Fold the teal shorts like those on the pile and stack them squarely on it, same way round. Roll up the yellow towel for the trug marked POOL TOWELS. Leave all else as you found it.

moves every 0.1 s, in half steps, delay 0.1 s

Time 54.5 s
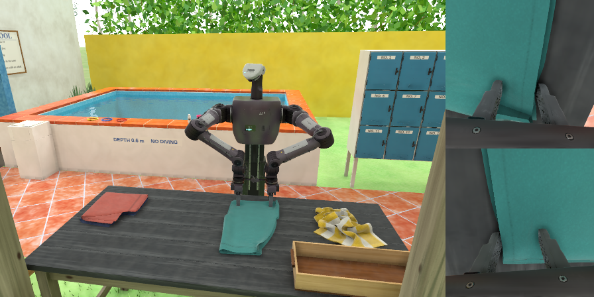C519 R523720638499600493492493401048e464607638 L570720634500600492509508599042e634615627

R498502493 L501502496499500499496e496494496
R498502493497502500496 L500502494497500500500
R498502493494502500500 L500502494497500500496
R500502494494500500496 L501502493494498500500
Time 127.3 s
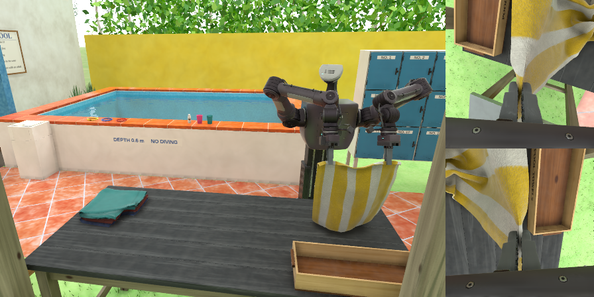C519 R621626559500595469497469405004e566550631 L685626558499595469502531595005e744552625

hold
L500498506
R499498504
R499498504
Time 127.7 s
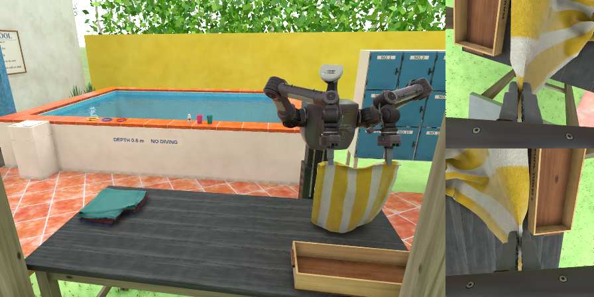C519 R621626559499595469497469405004e566550631 L685626558499595469502531595005e744552625

hold
hold
hold
hold
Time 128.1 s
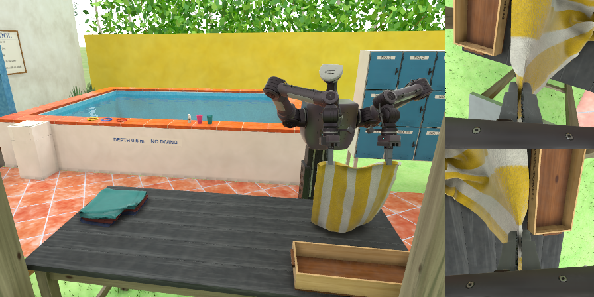C519 R621626559499595469497469405004e566550631 L685626558499595469502531595005e744552625

hold
hold
hold
hold
